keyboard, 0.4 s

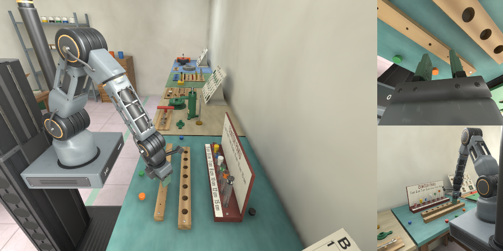R -91 531 501, 12 98 13, 73 0 -68, 39. Base. Camera 1388, 1 50 87, 100 -2 0

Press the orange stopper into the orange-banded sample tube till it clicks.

> a65 f21 s31 q11
